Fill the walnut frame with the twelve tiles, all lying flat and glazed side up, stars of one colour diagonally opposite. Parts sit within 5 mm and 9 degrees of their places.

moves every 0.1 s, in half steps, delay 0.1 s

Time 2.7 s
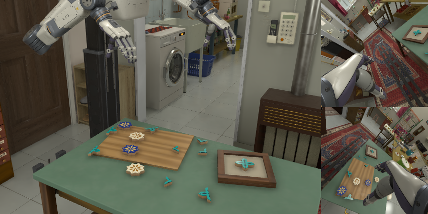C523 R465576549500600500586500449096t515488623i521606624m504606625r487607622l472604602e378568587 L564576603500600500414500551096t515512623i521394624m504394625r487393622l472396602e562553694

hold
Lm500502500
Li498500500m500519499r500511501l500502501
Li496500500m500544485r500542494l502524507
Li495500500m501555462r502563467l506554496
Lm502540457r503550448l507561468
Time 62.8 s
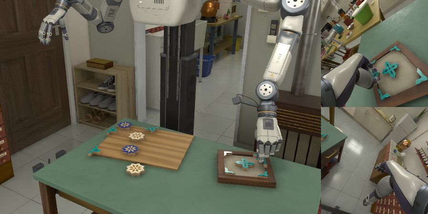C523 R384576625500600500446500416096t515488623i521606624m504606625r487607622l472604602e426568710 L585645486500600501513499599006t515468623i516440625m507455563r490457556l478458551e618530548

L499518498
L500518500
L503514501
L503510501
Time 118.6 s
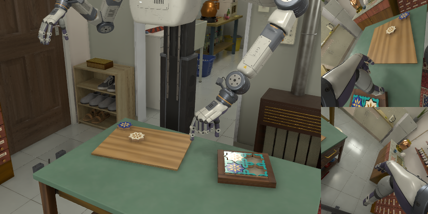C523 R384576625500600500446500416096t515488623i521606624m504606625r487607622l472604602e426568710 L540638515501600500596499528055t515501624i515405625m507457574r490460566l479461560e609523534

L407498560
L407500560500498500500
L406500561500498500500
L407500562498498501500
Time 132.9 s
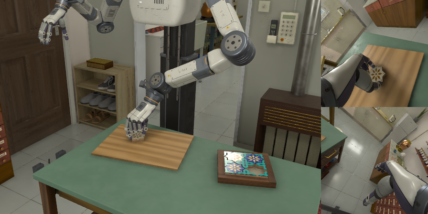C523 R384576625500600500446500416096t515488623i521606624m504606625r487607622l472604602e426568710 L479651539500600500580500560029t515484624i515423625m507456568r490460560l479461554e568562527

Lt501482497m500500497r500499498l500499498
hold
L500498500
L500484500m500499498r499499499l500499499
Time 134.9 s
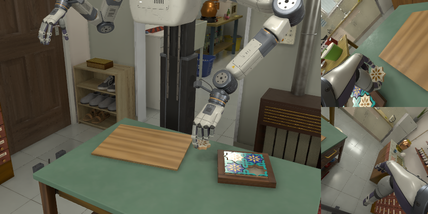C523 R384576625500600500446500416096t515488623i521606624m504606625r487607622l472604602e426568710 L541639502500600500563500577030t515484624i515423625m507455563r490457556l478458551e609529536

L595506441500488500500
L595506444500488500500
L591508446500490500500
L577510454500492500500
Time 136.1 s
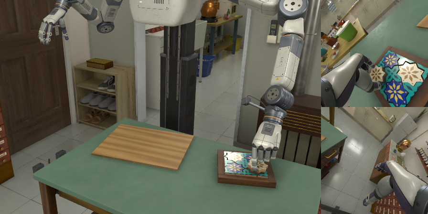C523 R384576625500600500446500416096t515488623i521606624m504606625r487607622l472604602e426568710 L581644478500600501551500586030t515484624i515423625m507455563r490457556l478458551e615533545

hold
hold
hold
L498504501500502500500
L498508501500506500500
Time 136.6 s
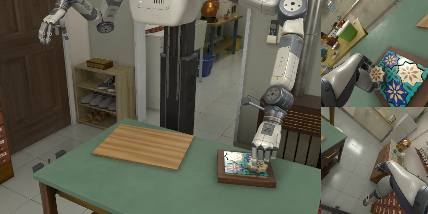C523 R384576625500600500446500416096t515488623i521606624m504606625r487607622l472604602e426568710 L581645478500600500551500586030t515484624i515423625m507455563r490457556l478458551e615533545

L498508501
L502504499
L500504500
hold
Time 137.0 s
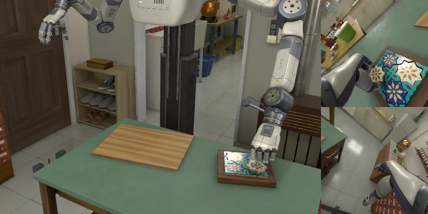C523 R384576625500600500446500416096t515488623i521606624m504606625r487607622l472604602e426568710 L581646478500600500553500585030t515484624i515423625m507455563r490457556l478458551e615535546

L498502501
hold
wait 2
L500500500501500502500
hold
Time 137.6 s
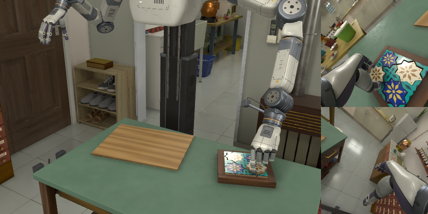C523 R384576625500600500446500416096t515488623i521606624m504606625r487607622l472604602e426568710 L581647478500600500553500585030t515484624i515423625m507455563r490457556l478458551e615536546

L500500500t500482497
hold
Lt500487498i502513498
Lt501495500i501504500
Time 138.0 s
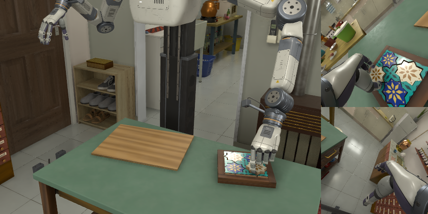C523 R384576625500600500446500416096t515488623i521606624m504606625r487607622l472604602e426568710 L581647478499600501553500585030t515484624i515423625m507455563r490457556l478458551e615536546

Lt501501500i500499500
L500498500t501503500i500497500
Lt500505500i499495500
Lt500505500i500495500m500501505r500502504l501502503
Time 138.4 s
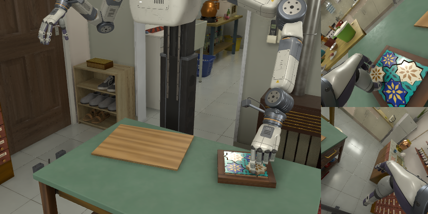C523 R384576625500600500446500416096t515488623i521606624m504606625r487607622l472604602e426568710 L581647478499600501553500585033t515486624i515421625m507455563r490457556l478458551e615536546

Li500497500m500502507r500501504l500501503
Lt500501500m500501509r500502507l501502506
Lr500500504l500501503
Lm500499504r500500503l501502503
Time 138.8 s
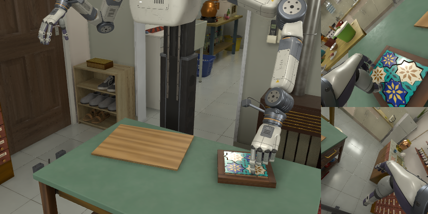C523 R384576625500600500446500416096t515488623i521606624m504606625r487607622l472604602e426568710 L581646478499600501553500585039t515490625i515417625m507457571r490459562l478460555e615536546

Lr500500502l501501503
Lr500500502
Lr500500502
Lm500500501
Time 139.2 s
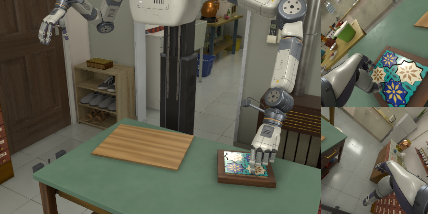C523 R384576625500600500446500416096t515488623i521606624m504606625r487607622l472604602e426568710 L581646478499600501553500585039t515490625i515417625m507456573r490459564l479461559e615536546

L500498500t500506500i500494500r500501501l500500501
L500486500t500518500i500482500
L502468499
L507448500499500498500
L511438503
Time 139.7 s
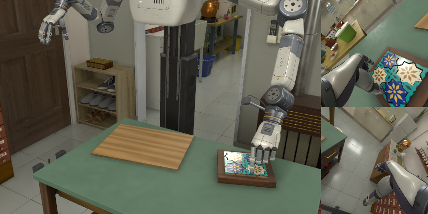C523 R384576625500600500446500416096t515488623i521606624m504606625r487607622l472604602e426568710 L581643478499600501553500585062t515505625i515400625m507456574r490460566l479461560e616533545

L513450502
L513468502
L514480501
L514482501
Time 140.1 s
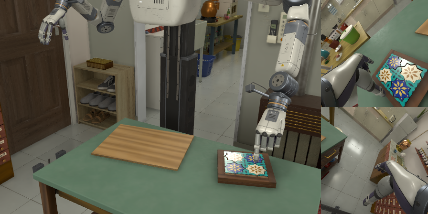C523 R384576625500600500446500416096t515488623i521606624m504606625r487607622l472604602e426568710 L583633478500600500553500585066t515508624i515399625m507456574r490460566l479461560e618522545

L514480501
L511478503
Re502498499 L508480502e493466488
L513480502e488460477
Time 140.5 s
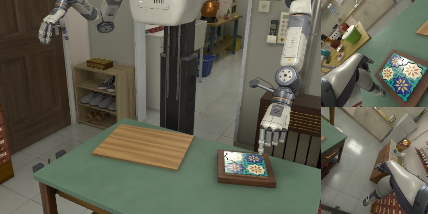C523 R384576625500600500446500416096t515488623i521606624m504606625r487607622l472604602e427567710 L586628479500600501553500585066t515508624i515399625m507456574r490460566l479461560e619517545

Re494506501 L527470503e481440472
L555446498
L577450505497500499500
L581462508
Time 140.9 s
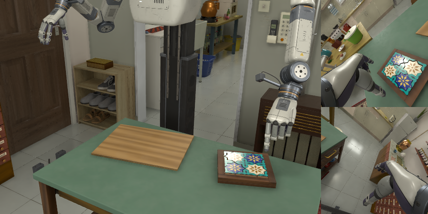C523 R384576625500600500446500416096t515488623i521606624m504606625r487607622l472604602e426568710 L592623479500600501554499584066t515508624i515399625m507456574r490460566l479461560e616506541

L571480509
L554488505
L533496501
L514500501
